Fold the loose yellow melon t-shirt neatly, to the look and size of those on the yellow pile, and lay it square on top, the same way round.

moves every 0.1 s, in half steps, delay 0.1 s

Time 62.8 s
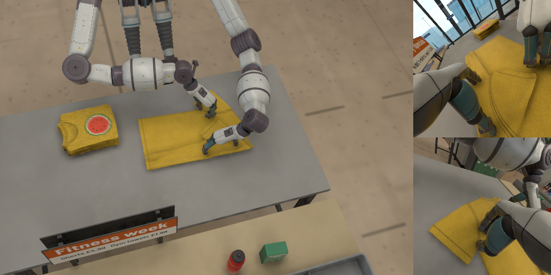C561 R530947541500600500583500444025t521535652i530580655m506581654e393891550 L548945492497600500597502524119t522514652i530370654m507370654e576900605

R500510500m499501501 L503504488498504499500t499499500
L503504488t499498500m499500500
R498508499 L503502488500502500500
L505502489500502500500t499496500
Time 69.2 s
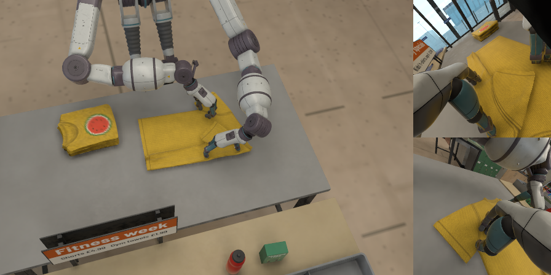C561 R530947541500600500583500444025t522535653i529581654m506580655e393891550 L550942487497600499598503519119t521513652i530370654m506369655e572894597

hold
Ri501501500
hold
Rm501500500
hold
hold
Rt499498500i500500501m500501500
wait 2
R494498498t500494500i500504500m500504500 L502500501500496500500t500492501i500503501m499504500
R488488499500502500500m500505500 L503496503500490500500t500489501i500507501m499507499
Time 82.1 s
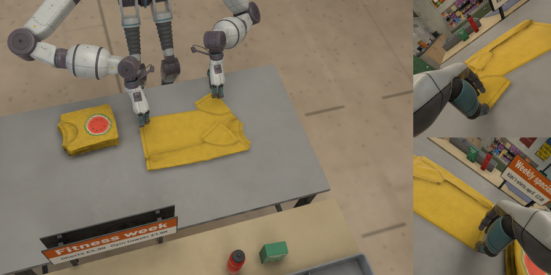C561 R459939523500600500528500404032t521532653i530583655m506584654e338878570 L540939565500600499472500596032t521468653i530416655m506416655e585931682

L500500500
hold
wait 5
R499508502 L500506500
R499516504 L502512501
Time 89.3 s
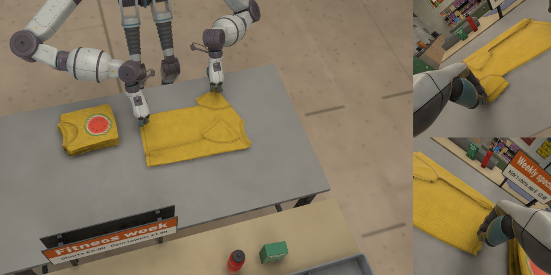C561 R459942521500600501527501404000t520555652i529565655m506559654e339881570 L540939569500600500473500596000t520447653i529437654m503438654e586931686

Rt502496501i501500500m500506501
hold
hold
Rt502507498i499492497m500500499
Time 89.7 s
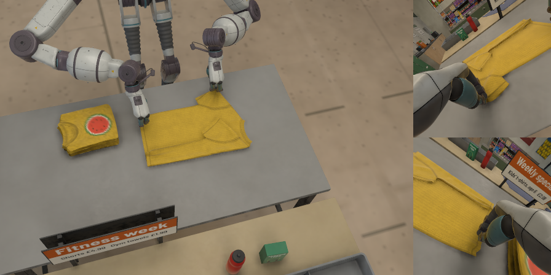C561 R459942521500600501527501404000t521554653i530566656m506561654e339881570 L540939569500600500473500596000t520447653i529437654m503438654e586931686

Rt502514495i499489495m500496498
Rt503516494i499488495m500495498
Rt503517494i499487495m500495498
Rt504517494i499487495
Rt503514495i499489496m500496498
Rt503509497i499492497m500498499
Rt503508497i499493497
R501500502t502502499i500498499m500503500
R501500504498500499500t502487501i500511501m500513501
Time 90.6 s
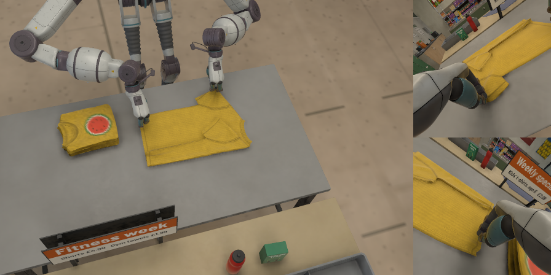C561 R459942521500600501527501404000t519553653i530565655m505563654e339881570 L540939569500600500473500596000t520447653i529437654m503438654e586931686

R501500504t503481501i500522500m500519501
R503500505498500499500t502475501m501522500
R502500507498500499500t500482500i500516499m501516500
R502502507498500499500m500509500
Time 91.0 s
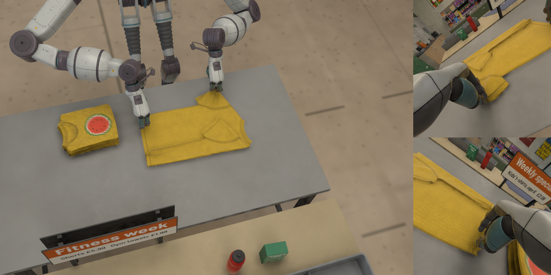C561 R460942522500600500527500404025t522536654i530583655m505581655e339881570 L540939569500600500473500596000t520447653i529437654m503438654e586931686

R502502507498500499500i500503500
R502502507496498499500
R502504507
R501506504498500499500
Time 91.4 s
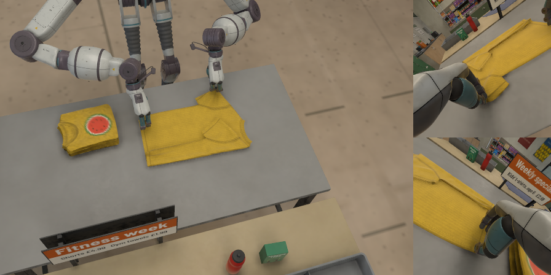C561 R460942523501600498527498404043t521526653i530590655m506590655e338882571 L540939569500600500473500596000t520447653i529437654m503438654e586931686

R501508502
R501508502498500499500
R501508502
R501506502
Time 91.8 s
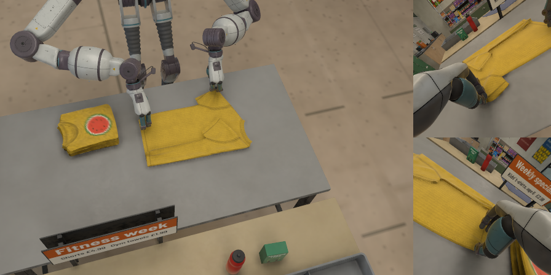C561 R461943524501600497527496404043t521526653i530590655m506590655e338883571 L540939569500600500473500596000t520447653i529437654m503438654e586931686

R501506502
R500506500498500499500
R500504500
hold
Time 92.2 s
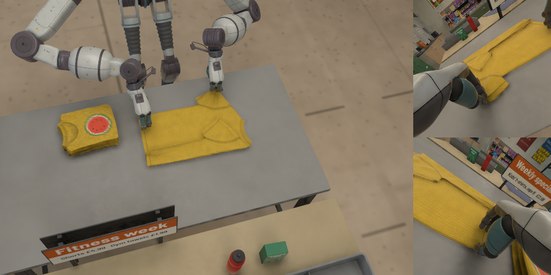C561 R461945524502600496528495404043t521526653i530590655m506590655e339884572 L540939569500600500473500596000t520447653i529437654m503438654e586931686

hold
hold
R500504500
R500506500
R500508500
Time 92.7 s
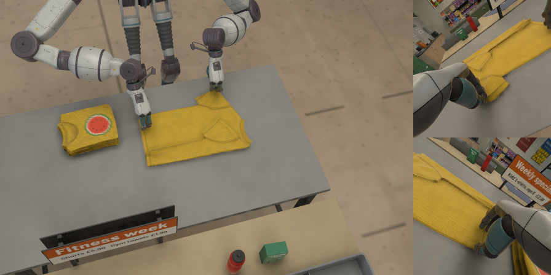C561 R461945524502600495528495404043t521526653i530590655m506590655e338884572 L540939569500600500473500596000t520447653i529437654m503438654e586931686

R500508500
R500508500
R500508500
R500508500
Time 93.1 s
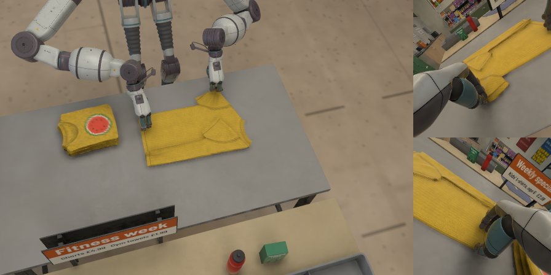C561 R461947524502600495528495404043t521526653i530590655m506590655e339885572 L540939569500600500473500596000t520447653i529437654m503438654e586931686

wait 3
L500500500
Rt500499500
hold
hold
